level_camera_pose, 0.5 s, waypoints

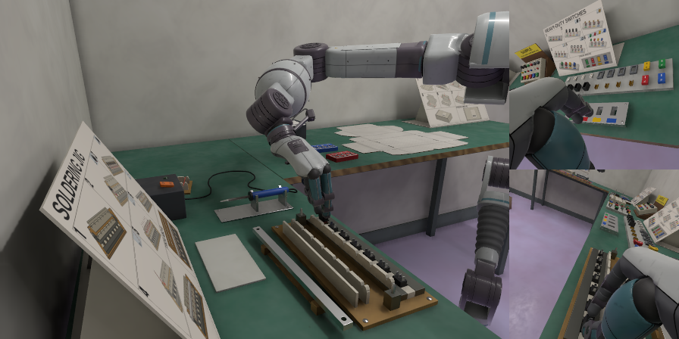R 136 322 674, 25 97 -6, 27 -13 -95, 1, tips 22 43 153, 25 72 155, 9 56 79. L 443 140 331, 0 100 0, 52 0 85, 119, tips 22 14 152, 30 -130 154, 6 -130 154. Camera 1174, -1 32 95, 100 3 0
R534580418525597494527487405001t500500500i500500500m500500500 L611535333500600500552500585119t500500500i500500500m500500500

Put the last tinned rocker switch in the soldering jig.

R533582418550586491523476406000t503517495i502484494
